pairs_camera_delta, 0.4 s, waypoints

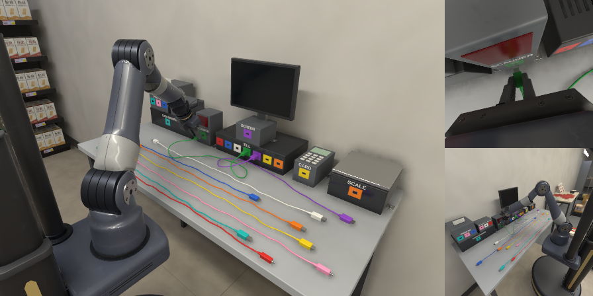R -115 -56 1252, 32 64 70, 74 29 -60, 17. Base. Camera 551, 0 -90 -44

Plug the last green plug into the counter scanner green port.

position x=+11 y=-5 z=+11 rotation rx=+0.1 ry=+0.0 rz=+0.0 grip=-17
